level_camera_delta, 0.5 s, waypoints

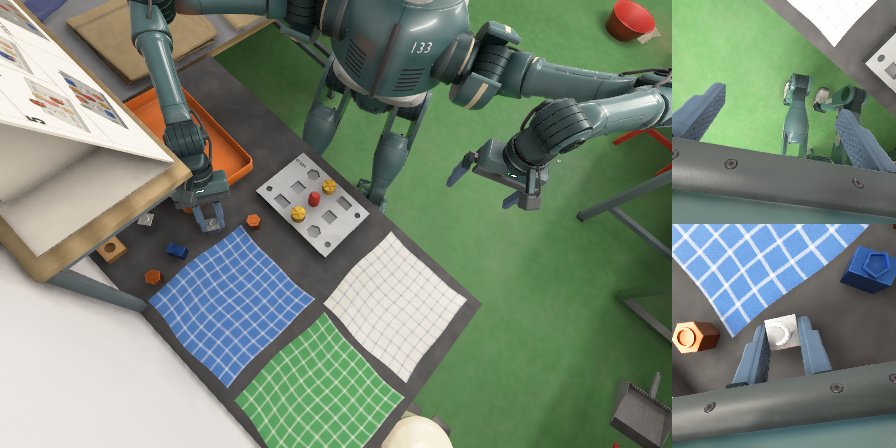R -161 773 283, 15 87 -47, -95 0 -31, 28. L 379 563 304, 0 100 0, -94 0 33, 110. Base. Camera 800, 15 92 36, 99 -16 0

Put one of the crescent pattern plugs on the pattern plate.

R500484500500500500494 L500500500 B500500500
